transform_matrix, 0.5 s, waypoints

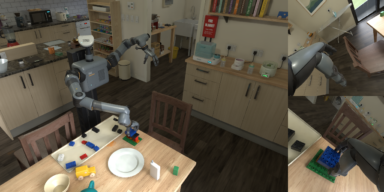R 650 -117 77, 0 0 -100, -5 100 0, 62, tips 17 5 123, 27 84 124, 6 84 124, -14 43 56. L 433 378 433, 1 0 -100, -97 -26 -1, 96, tips 17 13 122, 29 -106 123, 6 -107 125, -18 -107 121. Base. Camera 1449 -945 1106, -54 66 -52, 77 64 0
right matrix: -0.999 -0.045 0.002 0.650 -0.045 0.999 0.004 -0.117 -0.002 0.004 -1.000 0.077; gripper: 0.062; thumb: 0.017 0.005 0.123; index: 0.027 0.084 0.124; middle: 0.006 0.084 0.124; ring: -0.014 0.043 0.056
left matrix: 0.255 -0.967 0.009 0.433 -0.967 -0.255 0.002 0.378 0.000 -0.009 -1.000 0.433; gripper: 0.096; thumb: 0.017 0.013 0.122; index: 0.029 -0.106 0.123; middle: 0.006 -0.107 0.125; ring: -0.018 -0.107 0.121
base: 0.000 0.000 0.000

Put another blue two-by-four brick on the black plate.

right matrix: -0.999 -0.044 0.002 0.650 -0.044 0.999 0.004 -0.118 -0.002 0.004 -1.000 0.091; gripper: 0.072; thumb: 0.017 0.001 0.123; index: 0.028 0.091 0.124; middle: 0.006 0.091 0.124; ring: -0.013 0.041 0.063
left matrix: 0.255 -0.967 0.010 0.433 -0.967 -0.255 0.002 0.378 0.000 -0.010 -1.000 0.433
base: 0.000 0.000 -0.001
